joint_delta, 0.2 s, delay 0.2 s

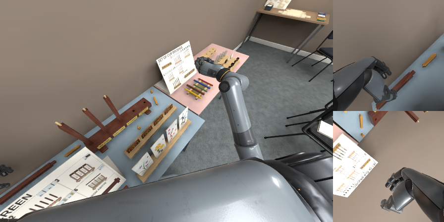R joints -1 24 9 124 50 -37 -110, 627 -335 385, 96 -30 2, 30 95 -5, 36, tips 17 21 124, 26 73 124, 6 73 124, -13 40 67. L joints 18 121 -79 107 128 3 -3, 299 660 159, -3 -5 -100, -89 -45 5, 44, tips 17 -17 123, 26 -77 125, 6 -77 124, -13 -40 67. Torso joints 757. Base. Head -12 55. Camera 121 -15 721, 56 -12 -82, -21 -98 0

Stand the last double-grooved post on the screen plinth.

R500500500499500501500501t500500500i500501500m500500500r500500500 L432364483376566655471501t500500500i500500500m500499501r500500500 B500500500
